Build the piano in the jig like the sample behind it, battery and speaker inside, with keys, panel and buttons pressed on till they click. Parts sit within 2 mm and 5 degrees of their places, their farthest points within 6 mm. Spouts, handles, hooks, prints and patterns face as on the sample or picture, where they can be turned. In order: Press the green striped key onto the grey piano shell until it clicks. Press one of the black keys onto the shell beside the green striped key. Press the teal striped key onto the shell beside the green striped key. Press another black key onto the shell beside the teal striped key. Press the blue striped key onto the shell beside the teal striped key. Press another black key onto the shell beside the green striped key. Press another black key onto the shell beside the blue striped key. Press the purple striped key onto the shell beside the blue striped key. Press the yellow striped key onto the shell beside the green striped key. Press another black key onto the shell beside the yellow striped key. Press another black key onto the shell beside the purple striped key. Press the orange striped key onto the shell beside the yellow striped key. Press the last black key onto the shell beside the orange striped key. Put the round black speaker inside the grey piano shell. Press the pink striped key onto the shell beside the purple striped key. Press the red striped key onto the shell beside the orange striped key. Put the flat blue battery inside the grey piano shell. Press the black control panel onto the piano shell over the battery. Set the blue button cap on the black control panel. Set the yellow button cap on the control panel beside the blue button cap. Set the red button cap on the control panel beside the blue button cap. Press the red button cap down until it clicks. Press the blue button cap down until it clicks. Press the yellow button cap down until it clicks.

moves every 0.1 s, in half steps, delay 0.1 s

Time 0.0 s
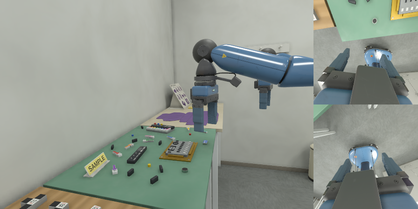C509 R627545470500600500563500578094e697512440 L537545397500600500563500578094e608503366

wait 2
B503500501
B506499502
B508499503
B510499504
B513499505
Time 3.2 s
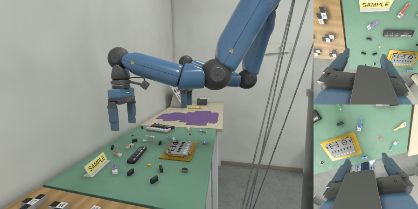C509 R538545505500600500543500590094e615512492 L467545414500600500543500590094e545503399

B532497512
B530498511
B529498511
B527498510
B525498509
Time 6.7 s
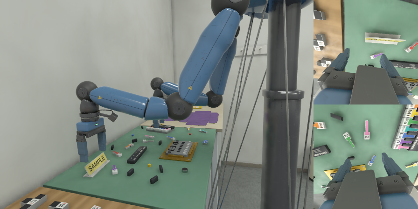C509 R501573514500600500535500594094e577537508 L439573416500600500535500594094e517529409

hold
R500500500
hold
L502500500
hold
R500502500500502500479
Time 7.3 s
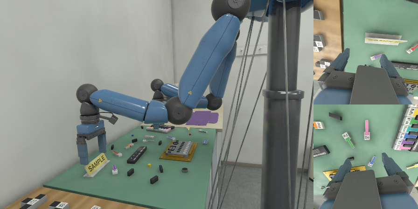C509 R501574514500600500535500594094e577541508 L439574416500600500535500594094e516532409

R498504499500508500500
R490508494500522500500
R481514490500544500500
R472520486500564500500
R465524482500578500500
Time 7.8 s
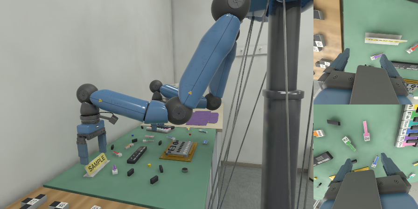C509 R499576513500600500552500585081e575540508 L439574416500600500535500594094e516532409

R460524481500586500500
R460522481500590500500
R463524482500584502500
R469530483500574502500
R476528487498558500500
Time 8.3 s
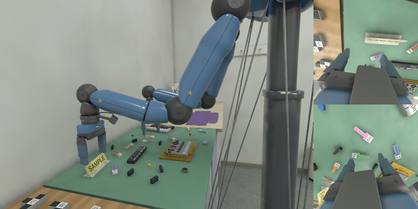C509 R488583508500600500597499522073e567538507 L439574416500600500535500594094e516532409

R486518493498534500500
R493510498500516502500
R498504499
hold
hold
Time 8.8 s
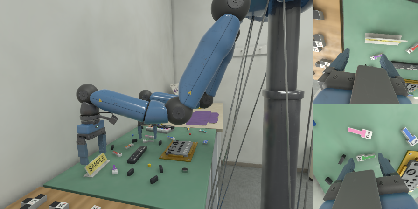C509 R485588506500600500600500492073e564537506 L439574416500600500535500594094e516532409

hold
R500504500
R502510501
R502514501
R500516502
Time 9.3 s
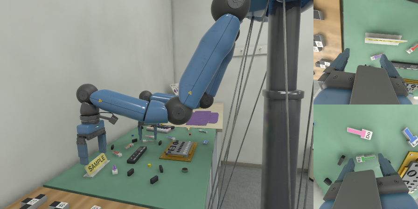C509 R485589506500600500600500492073e565537506 L439574416500600500535500594094e516532409

R500514502500498500500
R500510500
hold
R500500500
R500498500500500500477
hold
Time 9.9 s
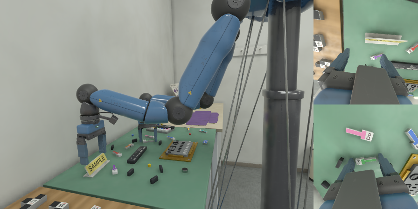C509 R485592506500600500600500493073e565537506 L439574416500600500535500594094e516532409

R502500500
hold
hold
R500500500
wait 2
R503490497500494500500 L502502501500500500460
R510476491500482500500 L506508501500500500460
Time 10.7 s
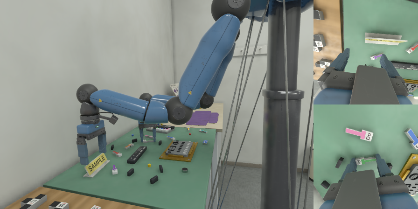C509 R485592506500600500600500493059e565537506 L439574416500600500535500594094e516532409

R523456478500456500500 L518518500500502500460
R537442464500430500500 L529526501
R548452453500410500500 L537526501500504500460
R557474447500396498500 L542522502500504500472
R559490447500392498500 L542512502500504500500
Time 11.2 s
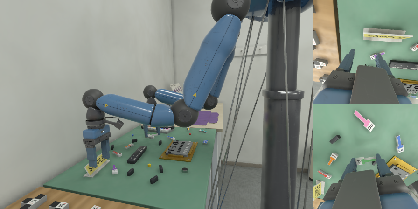C509 R493581498499600500590501543059e571539504 L444579417500600500537500593058e522535409

R557498447500392500500 L542504502500504500500
R557500447500390500500 L544502502500504500500
R557500445500390498500 L544500502500504500500
R557500445500390498500 L542498502500504500500
R557500447500390500500 L542500502
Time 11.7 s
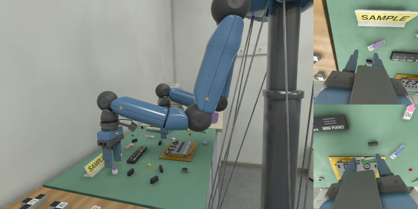C509 R509580483500600500507500600059e584542503 L456581417500600500540500591045e534539408

R557502447500390500500 L544506502500504500500
R555502448500392498500 L542512502
R550508453500404498500 L538520503500504500500
R542514461500420498500 L532528503
R526512473498448500500 L521526501
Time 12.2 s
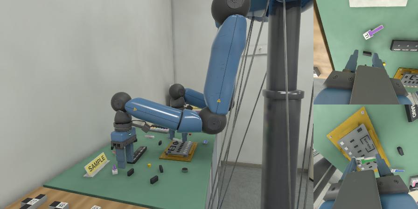C509 R524581469500600501419500558059e593543504 L468584418499600500544500590045e545542407

R513508487498474500500 L508516500
R505504497500490500500 L502506500
hold
L500500500
hold
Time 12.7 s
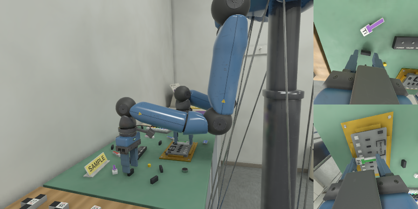C509 R528583465500600500406500535059e595543505 L471588418500600500544500590045e549542407

hold
R498502499 L500502500500502500500
R498506499 L500504500
R498510499 L500506500500502500500
R500512500 L500506502
R500512500 L500506502
R500512500 L500506500
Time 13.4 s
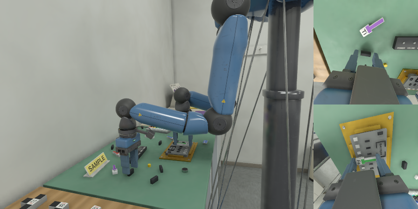C509 R528585465500600500406500535059e595543505 L471589418500600500545500589045e549542407

R500510500
R502508500
R502506500 L500500500
hold
R500502500
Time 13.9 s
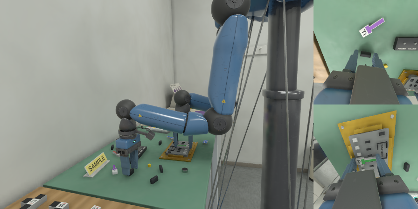C509 R528587465500600500406500535059e595543505 L471590418500600500545500589045e549542407

hold
hold
R500506500 L500500500500500500477
R500508500
R500510500
R500510500500500500500
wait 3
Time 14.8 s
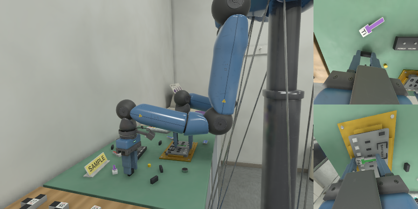C509 R528587465500600500406500535059e595543505 L471590418500600500545500589031e549542407

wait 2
R500506500500500500510 L500490500500502498500
R500502500500500500507 L502476501
L509454510500508500500
L519442518500514500500
L529454526500522500500
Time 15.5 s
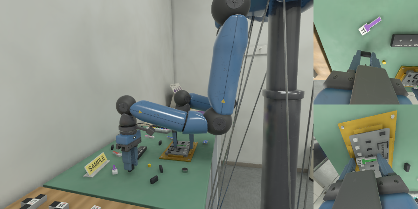C509 R528587465500600500406500535066e595543505 L472584419500600500548500588031e549542407

L535474533500526500500
R500500500 L540490536501528498500
R500494502 L540498536501530498500
R504478507500510498500 L540500536500530500500
R510464516498524499500 L540500538500530500500
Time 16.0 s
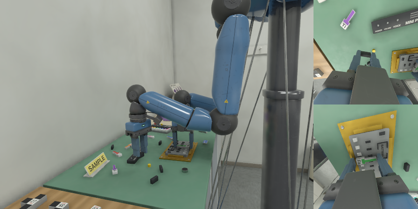C509 R528587465500600500406500535066e595543505 L481577428500600500568500573031e554543407

R518468533498550500500 L540500538500530500500
R529482551499578502500 L540500536502530500500
R535492561499596502500 L541500535502530500500
R539498567498604500500 L540498538500530500500
R540500571500608502500 L540500538500530500500
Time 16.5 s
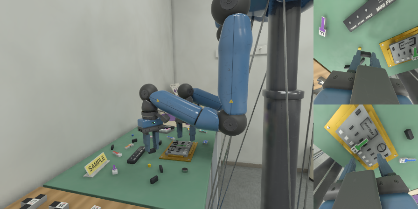C509 R534580476498600499441500580066e604543510 L492577438500600500586500550031e561543404

R538502571500610502500 L540500536500530498500
R538500571500610502500 L540500536502530500500
R540500571502610501507 L540500536502530500500
R540500571503610503500 L540500536500530500500
R540500571503610503500 L540500538500530500500
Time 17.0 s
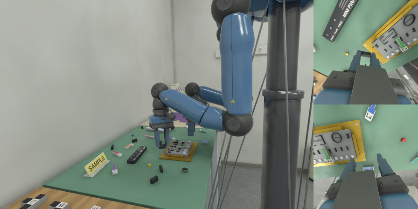C509 R545581496496600501541500591066e623539512 L503577448500600500597500523031e564543402

R540500571502608501500 L540500538501530498500
R542500572504608499500 L540500536501530498500
R540500573504608499500 L538500536500530500500
R540502571504610501500 L540500536500530500500
R542504570504610499500 L540500536500530500500
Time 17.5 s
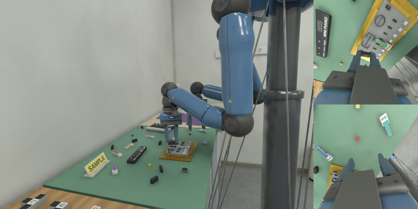C509 R556581516500600506600500509073e635535501 L515577459500600500600500494031e563543400

R541510568503606497500 L538504536502528500500
R535522561503596497500 L535512533501526498500
R531530552503580497500 L529520528500522498500
R519524535503552497500 L519518518500514500500
R509516518502526500500 L508512508502506500500
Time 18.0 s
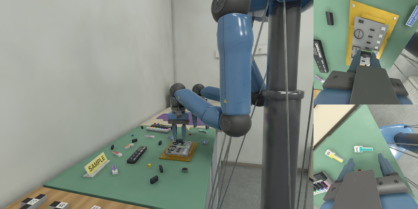C509 R567585533507600505565499424073e628535484 L525580468500600500595500468031e561543401

R504508507502510500500 L502504501502502500500
L502500500
hold
L500500500
hold
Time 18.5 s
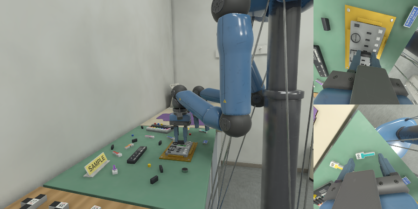C509 R568587535509599505555500417073e626535483 L526581469500600500594500465031e561543400

R500502500 L498504499500502500500
R500506500 L496508499
R500512498 L497510497
R500514498 L500510498
R500512500500502500500 L500510498
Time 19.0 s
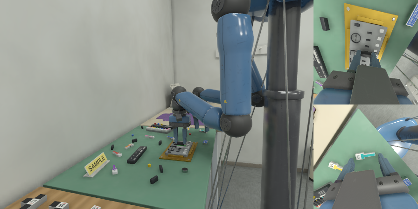C509 R568589535509599505556500417073e626535484 L525583469500600500594500465031e562543400

R500510500 L500508500
R500508500 L500506500
R500504500 L500504500
hold
hold
R500500500500500500477 L500506500
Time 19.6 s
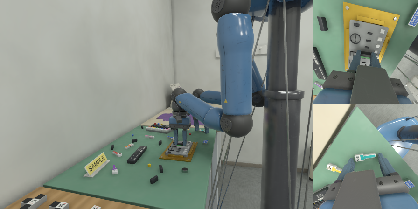C509 R568591535509599505555500416073e627535484 L525585469500600500594500465031e562543399

hold
L500508500
L500510500
hold
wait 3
R497490497500494500500 L500504500500500500510
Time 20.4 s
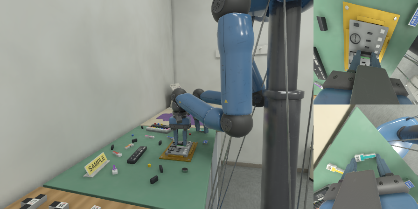C509 R568591535509599505555500416059e627535483 L525585469500600500594500465031e562543399

R494476491500484500500 L500502500500500500508
R487454481500464500500 L500500500
R478442470500442500500
R474454459500424500500
R470476452498414500500
